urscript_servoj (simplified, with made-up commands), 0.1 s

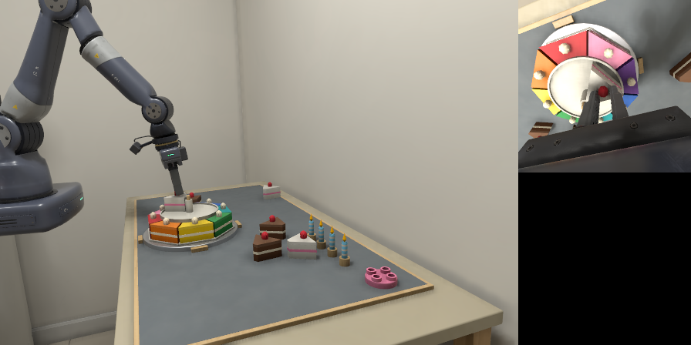R joints 7 36 102 4 34 -21, 480 -45 126, 15 2 -99, -18 98 -1, 20. Torso joints 548. Base. Camera 573 -1042 348, 13 97 -19, 99 -14 -5
servoj([0.1279, 0.6201, 1.7881, 0.0671, 0.5890, -0.3645])
rq_move(209)
set_torso([0.548])
set_base([0.000, 0.000, 0.0000])

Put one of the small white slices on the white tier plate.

rq_move(198)
set_base([0.000, 0.000, 0.0001])
